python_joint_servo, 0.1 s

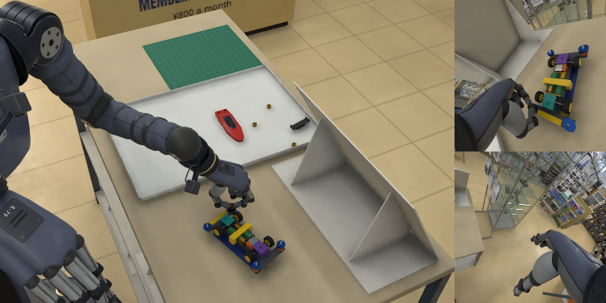R joints 112 52 -75 118 84 -97 65, 472 -189 468, 0 0 -100, 100 0 0, 96, tips 15 -12 123, 21 106 124, 4 106 125, -13 107 122, -28 104 102. L joints -5 26 -6 116 1 -79 43, 458 322 34, 0 0 -100, -89 -45 0, 2, tips 19 -34 107, 19 -57 108, 7 -45 69, -10 -42 63, -22 -41 57. Torso joints 735. Base. Camera 789 -418 1010, -30 65 -70, 91 42 0
right.servo_j([1.960, 0.908, -1.306, 2.061, 1.461, -1.699, 1.126])
right.gripper.move(0.096)
right.move_thumb(0.015, -0.012, 0.123)
right.move_index(0.021, 0.106, 0.124)
right.move_middle(0.004, 0.106, 0.125)
right.move_ring(-0.013, 0.107, 0.122)
right.move_little(-0.028, 0.104, 0.102)
left.servo_j([-0.079, 0.462, -0.112, 2.032, 0.022, -1.382, 0.754])
left.gripper.move(0.002)
left.move_thumb(0.019, -0.034, 0.107)
left.move_index(0.019, -0.057, 0.108)
left.move_middle(0.007, -0.045, 0.069)
left.move_ring(-0.010, -0.042, 0.063)
left.move_little(-0.022, -0.041, 0.057)
torso.move(0.735)
base.move(0.000, 0.000, 0.000)

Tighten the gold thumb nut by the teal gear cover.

right.servo_j([1.960, 0.906, -1.306, 2.060, 1.460, -1.699, 1.126])
left.servo_j([-0.078, 0.461, -0.112, 2.028, 0.023, -1.381, 0.753])
left.gripper.move(0.000)
left.move_thumb(0.017, -0.042, 0.103)
left.move_index(0.020, -0.049, 0.104)
left.move_middle(0.007, -0.045, 0.068)
